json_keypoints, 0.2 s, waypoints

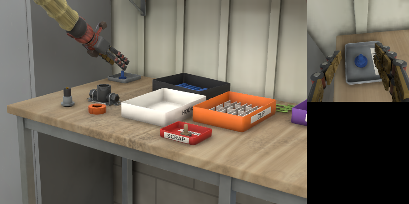R 1039 -45 75, 77 -21 -61, -26 -97 0, 66. Camera -793 -1046 505, 87 40 -28, 42 -91 1
{"arm": {"points": [947.6, -20.1, 148.2, 1050.7, -3.6, 75.1, 1028.1, -86.7, 75.1]}}

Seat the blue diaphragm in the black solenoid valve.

{"arm": {"points": [946.8, -21.9, 146.9, 1049.9, -5.4, 73.8, 1027.3, -88.5, 73.9]}}
